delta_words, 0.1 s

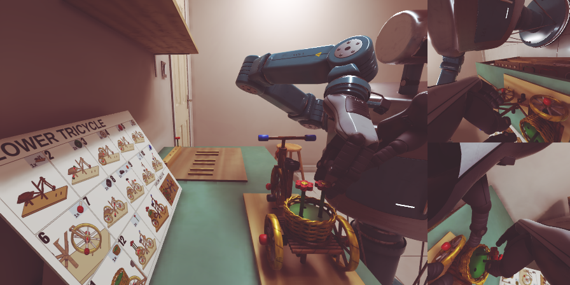R 178 142 293, -34 94 6, -20 -1 -98, 24, tips 15 20 125, 15 75 126, 6 43 73. L 258 131 337, -75 66 -1, -22 -27 -94, 30, tips 15 -25 124, 21 -69 125, 4 -69 125. Base. Camera 1121, 0 25 97, 100 1 0

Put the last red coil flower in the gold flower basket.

R right 1 up 12 away 1 tipaway 0 open 1t499499500i500500500m500500500 L right 0 open 1t500500500i500500500m500500500 B500500500
